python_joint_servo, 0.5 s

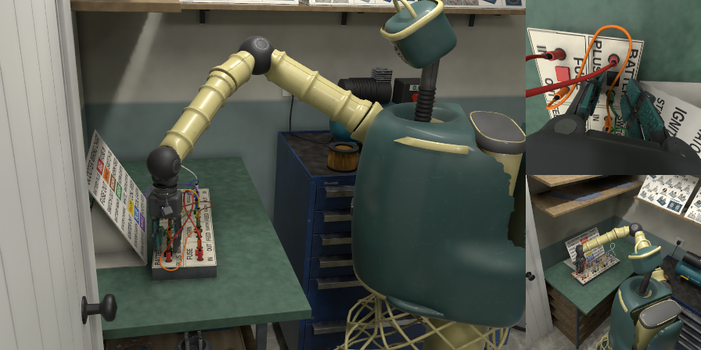R joints 119 6 57 96 -59 -61 -24, 685 160 72, 0 0 -100, 99 13 0, 38. Torso joints 594. Base. Camera 211 1372 813, 16 -91 -38, -98 -19 4
arm.servo_j([2.085, 0.098, 0.991, 1.674, -1.035, -1.064, -0.426])
arm.gripper.move(0.038)
torso.move(0.594)
base.move(0.000, 0.000, 0.000)

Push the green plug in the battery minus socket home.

arm.servo_j([2.084, 0.098, 0.989, 1.674, -1.036, -1.062, -0.426])
arm.gripper.move(0.000)
